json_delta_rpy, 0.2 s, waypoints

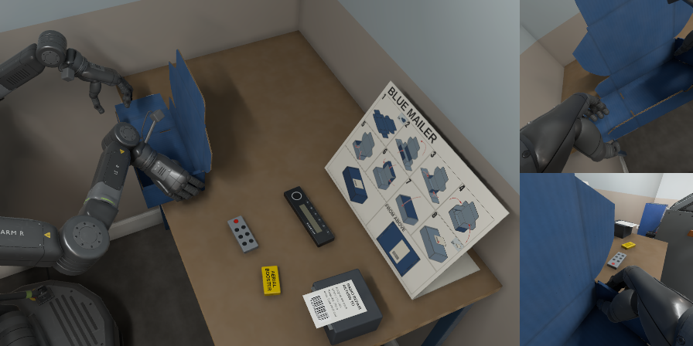R 590 -184 897, 54 -2 -84, 7 -100 7, 4, tips 19 40 123, 21 60 126, 4 56 125, -12 51 121, -28 54 109. L 534 140 954, -5 -17 -98, -97 23 1, 55, tips 15 -12 124, 21 -82 125, 4 -82 125, -12 -83 122, -28 -85 109. Base. Camera 243 -923 1941, 38 50 -78, 80 -60 0

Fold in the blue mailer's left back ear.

{"right": {"position": {"x": -0.6, "y": 0.2, "z": -4.0}, "rotation": {"roll": 0.0, "pitch": -0.1, "yaw": 0.2}, "grip": 0.00, "thumb": {"thumb_x": 2.4, "thumb_y": 19.6, "thumb_z": -8.8}, "index": {"index_x": -0.5, "index_y": -8.8, "index_z": -2.5}, "middle": {"middle_x": 0.3, "middle_y": -4.2, "middle_z": -1.4}, "ring": {"ring_x": 0.5, "ring_y": -0.7, "ring_z": -0.4}, "little": {"little_x": 0.1, "little_y": 0.0, "little_z": 0.0}}, "left": {"position": {"x": 0.0, "y": -0.1, "z": -0.1}, "thumb": {"thumb_x": -0.4, "thumb_y": -0.1, "thumb_z": 0.2}, "index": {"index_x": 0.0, "index_y": -0.2, "index_z": 0.0}, "middle": {"middle_x": 0.0, "middle_y": -0.7, "middle_z": 0.0}, "ring": {"ring_x": 0.0, "ring_y": 0.2, "ring_z": 0.0}, "little": {"little_x": 0.0, "little_y": -0.4, "little_z": 0.3}}}
